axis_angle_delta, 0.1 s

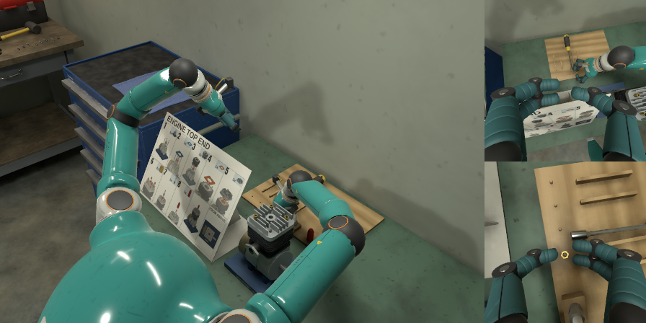R 579 162 18, 12 47 -88, 99 -13 6, 19, tips 0 -19 130, 12 18 131, -12 17 131. L 476 252 346, 56 -13 -82, -24 -97 -1, 15, tips 0 17 129, 12 -16 131, -12 -16 130. Base. Camera -200 -573 1017, 52 61 -60, 76 -65 0

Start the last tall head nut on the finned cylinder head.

right position: 0.0 0.0 -0.3; thumb: 0.0 0.0 0.0; index: 0.0 0.0 0.0; middle: 0.0 0.0 0.0
left position: 0.0 0.0 0.0; thumb: 0.0 0.0 0.0; index: 0.0 0.0 0.0; middle: 0.0 0.0 0.0
base: 0.0 0.0 0.0
